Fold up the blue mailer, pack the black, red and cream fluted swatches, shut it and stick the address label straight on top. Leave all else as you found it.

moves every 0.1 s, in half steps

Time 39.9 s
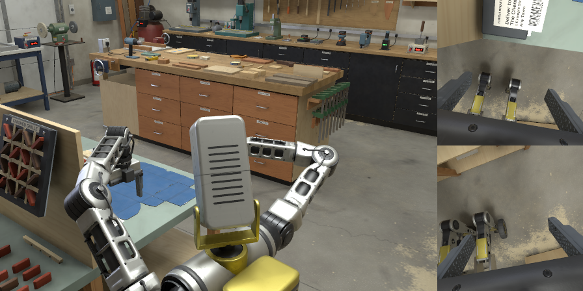C522 R518680564500600501567500575110e588634549 L431660527500600500566500575110e429618456

hold
B500500498
B501500494
B503500488
B504500482
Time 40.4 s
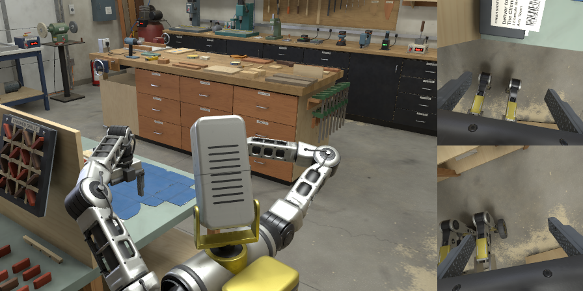C522 R519680564500600501568500573110e589634548 L432660528500600500568500574110e429618457

B505500475
R502500499 B506500469
L501500502 B507500463
B509500458
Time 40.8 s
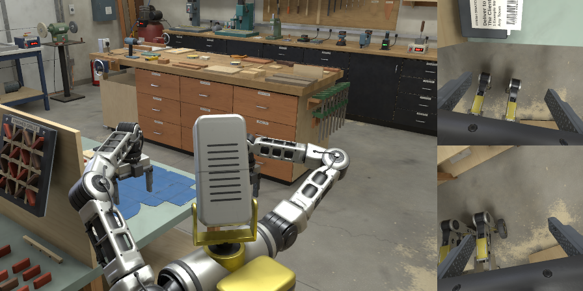C522 R528680565500600500574500567110e596634543 L438660537500600500574500567110e428618467

B510499452
B511499447
R503500501 B511499442
L502500499 B512500438
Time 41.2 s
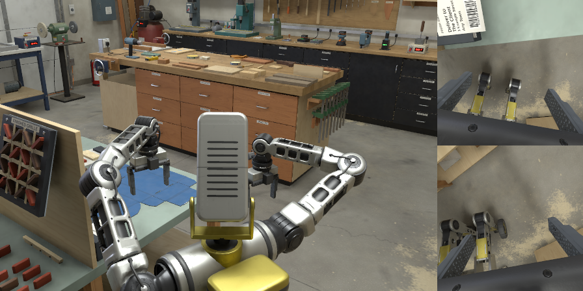C522 R543680565500600500584500555110e607634533 L449660552500600500583500555110e429618484

B513499434
B514499430
L501500502 B515499426
B516499422
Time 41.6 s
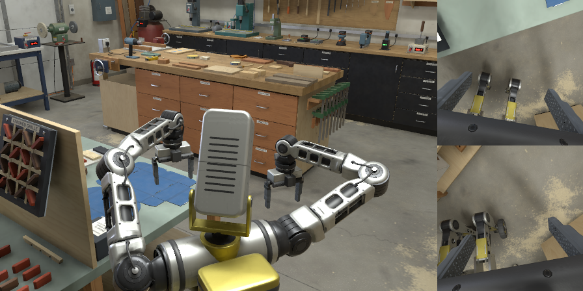C522 R563680561500600500593500537110e619634516 L468660567500600500593500537110e435618505

B516499420
B517499418
B517499416
B517498414
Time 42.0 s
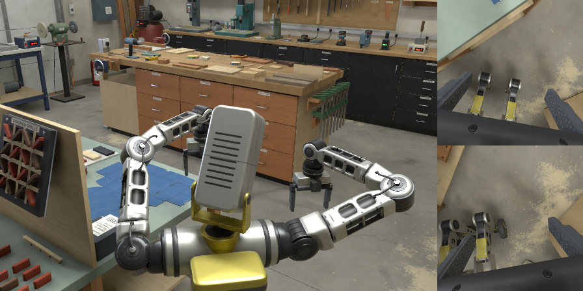C522 R584680552500600500599500513110e628634495 L494660581500600500599500514110e446618528

B517498413
B518499413
B518499413
L500500500 B517499413
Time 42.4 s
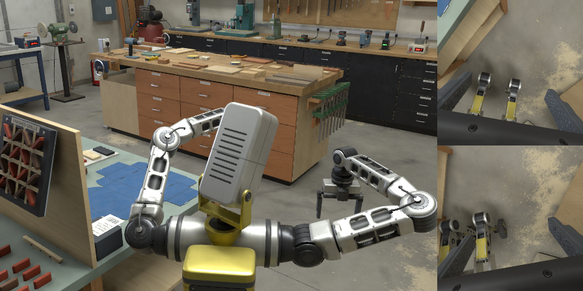C522 R604680537500600500599500487110e631634471 L524660588500600500599500488110e464618549

B517498413
B517498414
B517499417
B516499419
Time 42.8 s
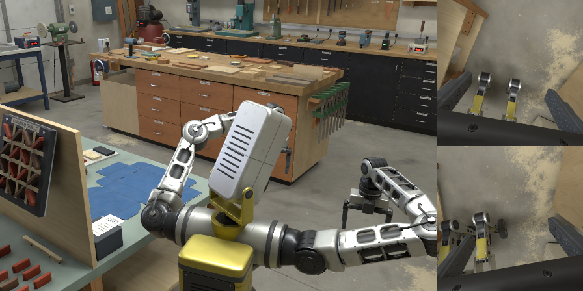C522 R619680517500600500593500463110e629634446 L555660586500600500593500463110e487618564

B516499421
B515499424
B514499428
B514499431
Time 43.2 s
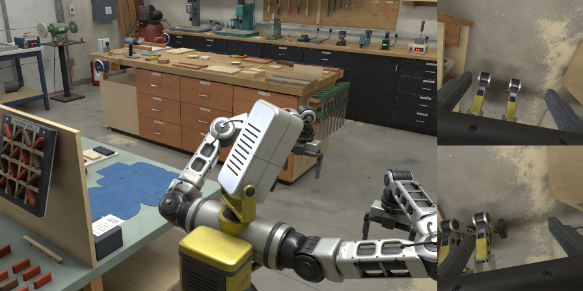C522 R628680497500600500582500443110e621634426 L580660579500600500582500443110e510618573

B513499435
B512499440
B511500445
L498500501 B510500449
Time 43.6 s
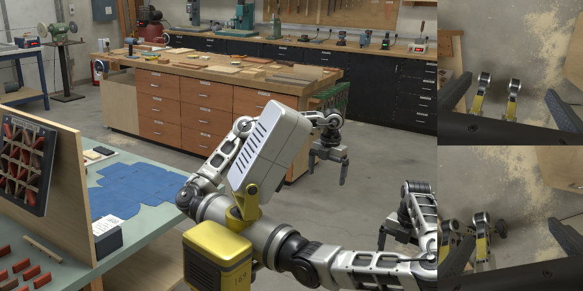C522 R631680480500600500570500429110e612634411 L600660569500600500571500429110e529618575

B509500454
B508499460
B507500466
R501500502 B506500472
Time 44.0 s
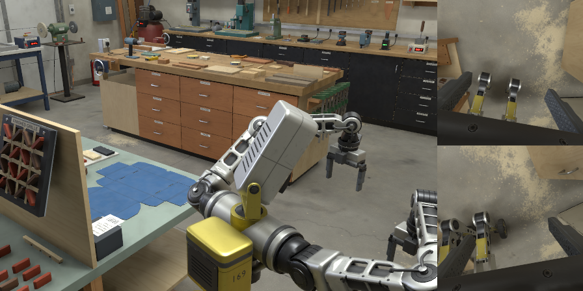C522 R632680468500600500561500421110e604634402 L611660560500600500561500421110e542618576

B505500478
B503500485
R501500502 L499500503 B502500491
hold
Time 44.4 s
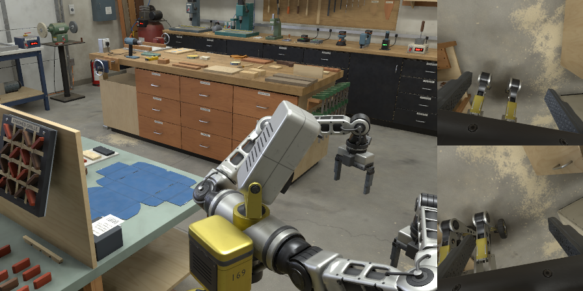C522 R632680464501600500557500418110e601634399 L616660557500600500557500418110e547618575

B502500501
B506500505
L500500500 B511500508
B515500512
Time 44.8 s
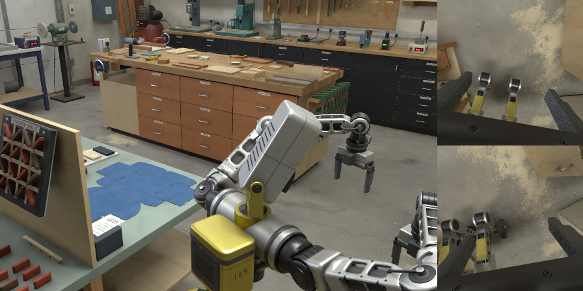C522 R634680467501600500558500419110e604634401 L617660559500600500558500419110e548618577

B519500515
B523500518
B527501521
B531501525
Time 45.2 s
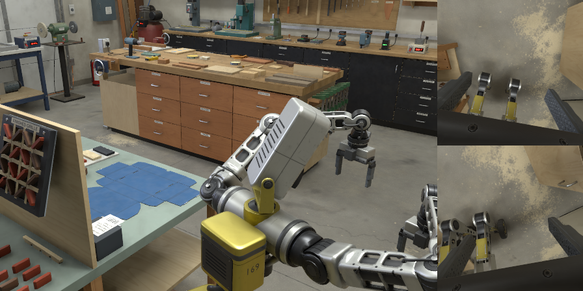C522 R643680478501600500562500422110e616634412 L621660570500600500563500422110e551618584

B534501528
B538501531
B542501534
R499500503 L499500503 B546501537
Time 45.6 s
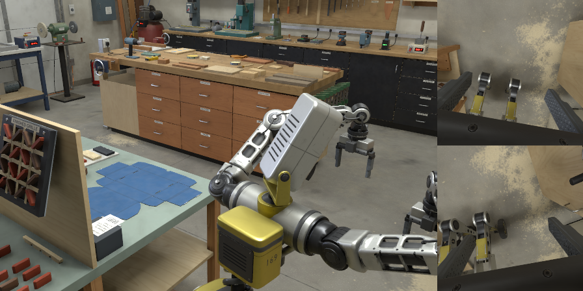C522 R657680499501600500569500428110e636634430 L626660588500600500569500428110e555618596

B549502539
B552502542
B555502544
B557503547
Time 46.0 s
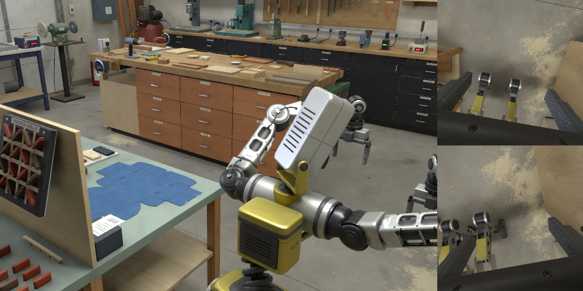C522 R672680530501600500577500437110e660633459 L631660615500600500578500437110e560618614

B560503549
B563503551
B566503553
B568503554
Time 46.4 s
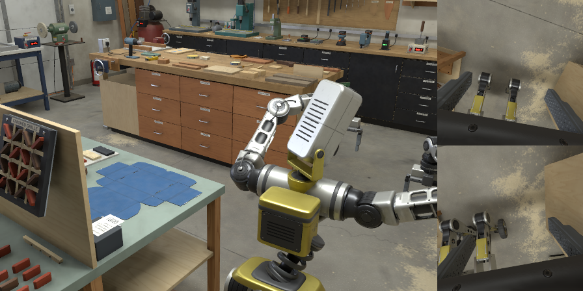C522 R685680569500600500586500449110e684633497 L632660647500600500586500449110e561618635

B570504556
B571504558
B573504559
B574504560
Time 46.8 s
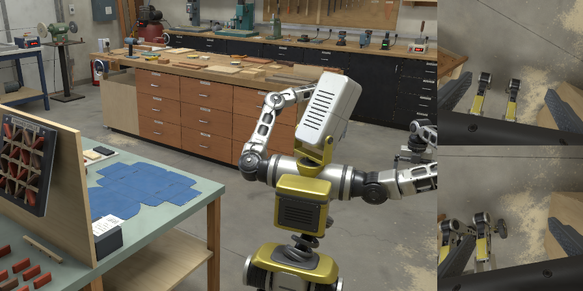C522 R693680615500600500593500464110e704633544 L627660683500600500594500465110e560618660

B575504561
B576504561
B577504562
B578505562
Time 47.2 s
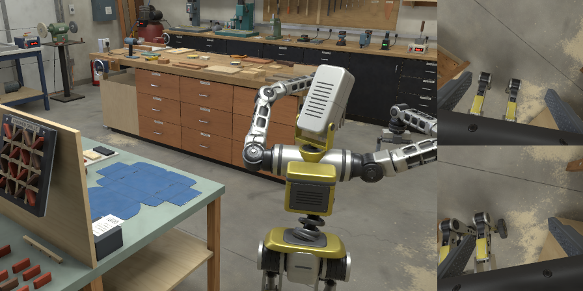C522 R693680666500600500598500482110e716633598 L616660720500600500598500482110e554618685

B578505563
B578505563
B577504563
B577504562
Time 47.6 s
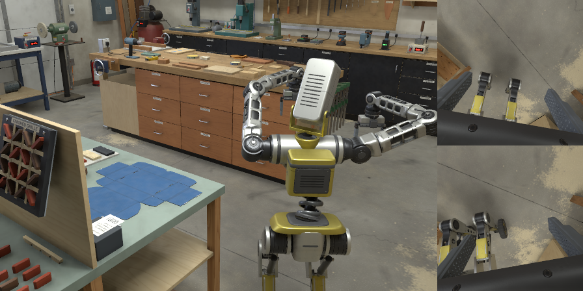C522 R683680717500600500600500500110e719633654 L597660756500600500600500501110e543618710

B576504561
B575504561
B574504560
B573504559
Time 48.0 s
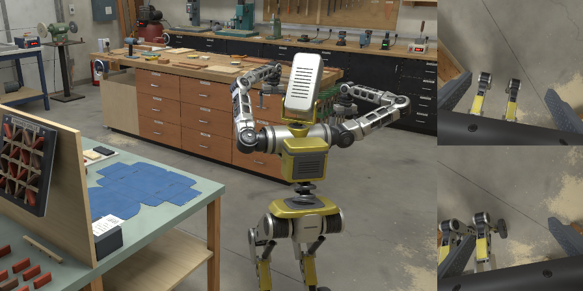C522 R664680763500600500598500518110e711633708 L573660786500600500598500519110e528618731

B571504557
B569504556
B568503554
B566503553
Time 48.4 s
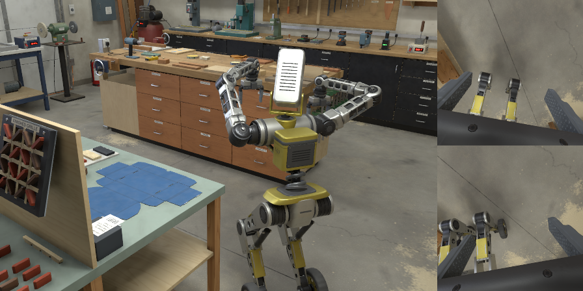C522 R640680802500600500594500535110e695633756 L546660810500600500594500535110e511618748

B563503551
B560503549
B557502546
B555502544
